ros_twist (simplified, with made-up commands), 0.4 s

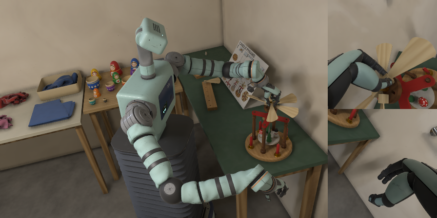R 574 -274 942, 0 0 -100, 72 70 0, 35, tips 12 15 104, 18 63 106, 4 63 105. L 540 128 1080, -4 4 -100, -100 -6 3, 1, tips 13 -30 104, 13 -49 105, 6 -38 52. Base. Camera 549 -1029 1897, -35 74 -57, 93 32 -16

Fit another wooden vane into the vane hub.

right_twist: {linear: {x: 0.000, y: -0.001, z: 0.000}, angular: {x: 0.00, y: 0.00, z: 0.00}}
right_gripper: {position: 0.035}
right_thumb: {thumb_x: 0.000, thumb_y: 0.000, thumb_z: 0.000}
right_index: {index_x: 0.000, index_y: 0.000, index_z: 0.000}
right_middle: {middle_x: 0.000, middle_y: 0.000, middle_z: 0.000}
left_twist: {linear: {x: 0.000, y: 0.001, z: -0.027}, angular: {x: -0.01, y: 0.00, z: 0.00}}
left_gripper: {position: 0.000}
left_thumb: {thumb_x: 0.000, thumb_y: 0.000, thumb_z: 0.000}
left_index: {index_x: 0.000, index_y: 0.000, index_z: 0.000}
left_middle: {middle_x: 0.000, middle_y: 0.000, middle_z: 0.000}
cmd_vel: {linear: {x: 0.000, y: 0.000}, angular: {z: 0.000}}
